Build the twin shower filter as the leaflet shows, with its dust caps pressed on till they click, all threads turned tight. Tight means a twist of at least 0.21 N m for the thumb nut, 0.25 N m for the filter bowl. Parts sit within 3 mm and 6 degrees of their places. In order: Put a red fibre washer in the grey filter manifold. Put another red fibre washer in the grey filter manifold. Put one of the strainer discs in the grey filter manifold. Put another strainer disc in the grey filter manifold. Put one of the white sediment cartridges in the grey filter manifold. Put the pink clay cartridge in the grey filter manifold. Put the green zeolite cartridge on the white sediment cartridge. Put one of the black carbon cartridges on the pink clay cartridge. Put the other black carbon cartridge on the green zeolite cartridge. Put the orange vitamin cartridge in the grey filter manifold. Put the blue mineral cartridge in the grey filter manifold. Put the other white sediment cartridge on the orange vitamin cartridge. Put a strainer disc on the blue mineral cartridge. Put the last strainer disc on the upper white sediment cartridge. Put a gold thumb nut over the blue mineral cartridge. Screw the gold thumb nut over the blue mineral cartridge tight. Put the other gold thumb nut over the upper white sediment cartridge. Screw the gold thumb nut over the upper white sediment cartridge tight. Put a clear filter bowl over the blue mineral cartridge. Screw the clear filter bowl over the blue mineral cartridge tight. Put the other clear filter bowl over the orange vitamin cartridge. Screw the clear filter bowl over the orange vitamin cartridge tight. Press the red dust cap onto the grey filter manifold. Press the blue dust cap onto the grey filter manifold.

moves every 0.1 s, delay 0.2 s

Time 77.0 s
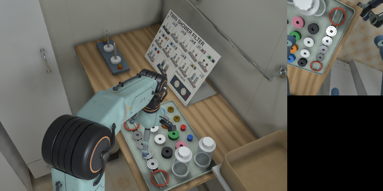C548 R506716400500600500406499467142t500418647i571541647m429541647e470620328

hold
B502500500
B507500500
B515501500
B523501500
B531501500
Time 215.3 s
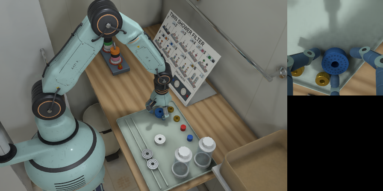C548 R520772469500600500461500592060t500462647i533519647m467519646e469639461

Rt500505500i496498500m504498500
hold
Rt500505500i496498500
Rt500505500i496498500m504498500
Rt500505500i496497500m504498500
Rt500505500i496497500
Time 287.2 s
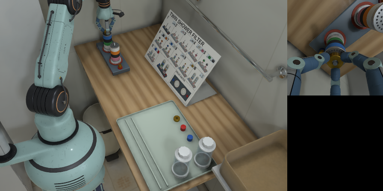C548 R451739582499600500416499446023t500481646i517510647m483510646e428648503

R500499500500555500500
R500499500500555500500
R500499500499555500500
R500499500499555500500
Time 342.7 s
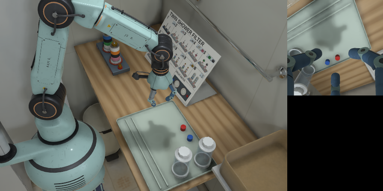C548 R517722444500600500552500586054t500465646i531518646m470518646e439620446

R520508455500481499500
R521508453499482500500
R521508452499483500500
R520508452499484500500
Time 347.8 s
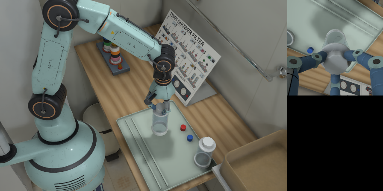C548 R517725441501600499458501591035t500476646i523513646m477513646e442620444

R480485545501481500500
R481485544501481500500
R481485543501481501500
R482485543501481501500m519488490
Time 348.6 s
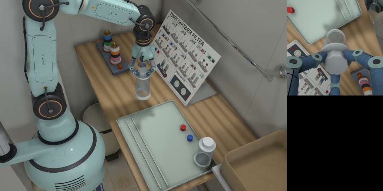C548 R499712479500600500416500555035t500476646i523513646m477513646e424617451

R483484541501482501500
R483484541501482501500
R483484540501481500500
R483484541501481500500
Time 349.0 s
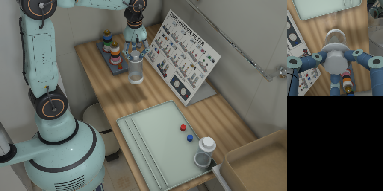C548 R491705497500600500404500529035t500476646i523513646m477513646e420617453

R483483542501482501500
R483484543500482501500
R482485544500481501500
R481485544501482500500
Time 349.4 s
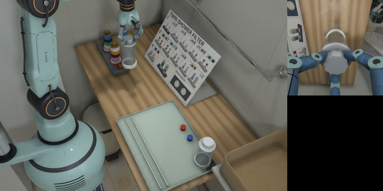C548 R483698515500600500400500501035t500476646i523513646m477513646e421618456

R480486546501482500500
R479488547501482501500
R479492549501482501500
R478494550501482500500
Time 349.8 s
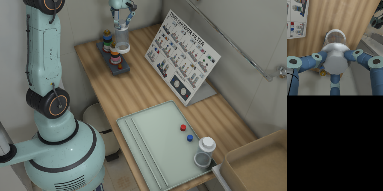C548 R475692535500600500404500473035t500476646i523513646m477513646e423621464

R478498550500483500500
R477502550500484500500
R477508549501486501500
R477511547501487501500
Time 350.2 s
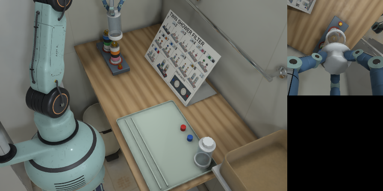C548 R464690557500600499414499448035t500476646i523513646m477513646e426627477

R479513543501490500500
R482514536501493500500
R487512525
R492509516
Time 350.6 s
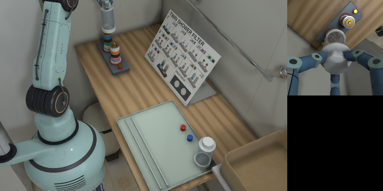C548 R454696578500600499426499433035t500476646i523513646m477513646e427640495

R497505507
hold
hold
hold
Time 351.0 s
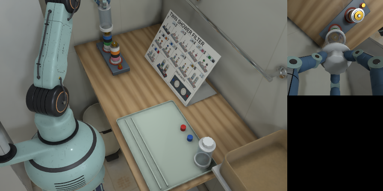C548 R451699582499600500426499433035t500476646i523513646m477513646e427643499

R500502501
R501505501
R501507501
R500508500
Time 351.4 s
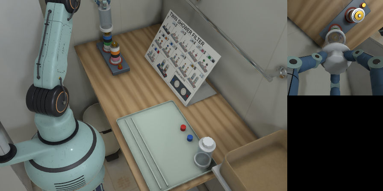C548 R451699582499600500426499433035t500476646i523513646m477513646e427643499

R500510500
R500513500
R500519500
R500526500
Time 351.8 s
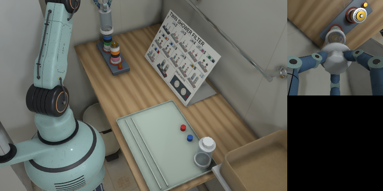C548 R452703583499600500426500433035t500476646i523513646m477513646e427643499

R500528500
R500529500
R500528500
R499528500
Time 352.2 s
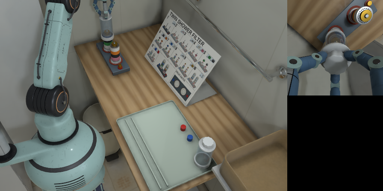C548 R452716582499600500426499433035t500476646i523513646m477513646e427644500

R499526500
R500523500
R500517500500499500500
R500511499
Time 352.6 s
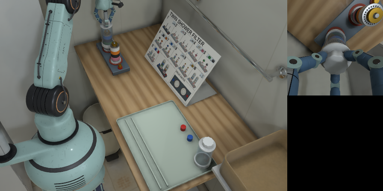C548 R451728582499600500426499433035t500476646i523513646m477513646e427646501

hold
R499501501
hold
hold
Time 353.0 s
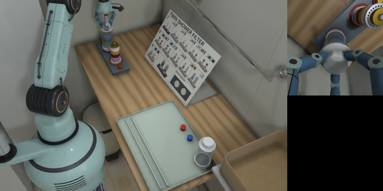C548 R451731582499600500427499432035t500476646i523513646m478513646e427646502

R500501501500522500500
R500501501500544500500t500514495i481490491m518487490
R500501500500552500500
R500501500500553500500
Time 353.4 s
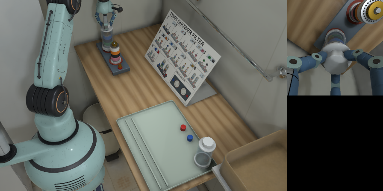C548 R452731582499600500413499450035t500476646i523513646m478514646e427646502

R500501501500554500500
R500501500500552500500
R500501500500553501500
R501501500500553501500
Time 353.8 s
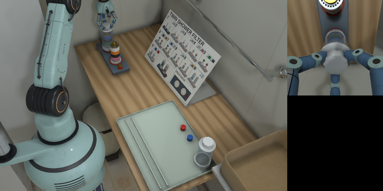C548 R452731582500600500403500526035t500475647i523512646m478513646e427646502

R501501500500553500500
R500501500500552500500
R500500500500553500500
R500500500500553500500
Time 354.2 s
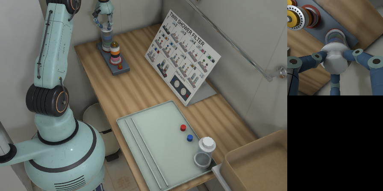C548 R451731582499600500459500591035t500475647i523512646m478513646e427646501

R500500500500552500500
R500500500500552500500
R500500500500552500500
R500500500501552500500t500515494i480492491
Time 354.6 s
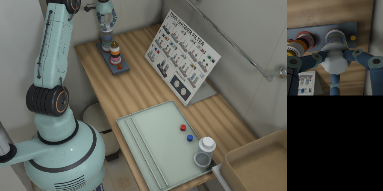C548 R451731582499600499537501593035t500475647i523512646m478513646e427646502

R500500500501552500500
R500500500500552500500
R500500500500553500500
R499500500500553500500
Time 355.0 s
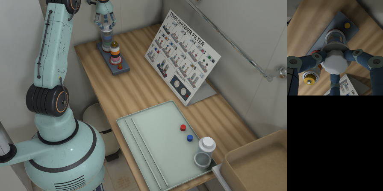C548 R451731582499600500592501540035t500475647i523513646m478513646e427646501

R499500500500552500500
R500500500500552500500
R500499500500553500500
R500499500500552500500
